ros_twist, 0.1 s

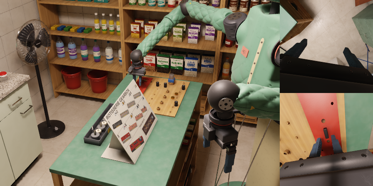R 534 -662 78, 0 -1 -100, 79 -62 0, 30. L 694 579 487, 0 0 -100, 0 100 0, 110. Base. Camera 1138 1199 1135, -27 -82 -50, -94 33 -3

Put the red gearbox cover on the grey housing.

right_twist: {linear: {x: -0.001, y: -0.001, z: -0.052}, angular: {x: 0.00, y: 0.00, z: 0.00}}
right_gripper: {position: 0.030}
left_twist: {linear: {x: 0.000, y: 0.000, z: 0.000}, angular: {x: 0.00, y: 0.00, z: 0.00}}
left_gripper: {position: 0.110}
cmd_vel: {linear: {x: 0.000, y: 0.000}, angular: {z: 0.00}}
